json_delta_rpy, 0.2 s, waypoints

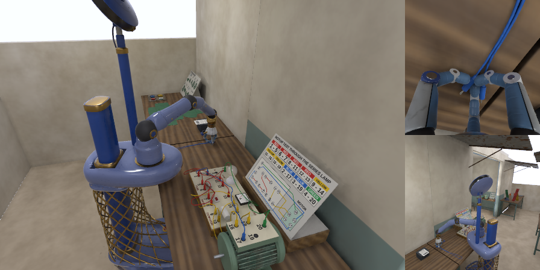R 389 513 -3, 0 -1 -100, -21 98 0, 7, tips 0 -13 130, 8 7 129, -6 8 129. Base. Camera 387 -1017 909, -4 88 -48, 100 5 1

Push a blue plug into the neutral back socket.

{"arm": {"position": {"x": 0.0, "y": 0.0, "z": 20.0}, "rotation": {"roll": 0.1, "pitch": -0.1, "yaw": -0.1}, "grip": 0.00, "thumb": {"thumb_x": 0.0, "thumb_y": 10.7, "thumb_z": -5.5}, "index": {"index_x": -11.5, "index_y": -9.5, "index_z": -8.9}, "middle": {"middle_x": 9.0, "middle_y": -10.0, "middle_z": -9.0}}, "base": {"forward": 0.5, "left": -0.4, "turn_left": 0.0}}
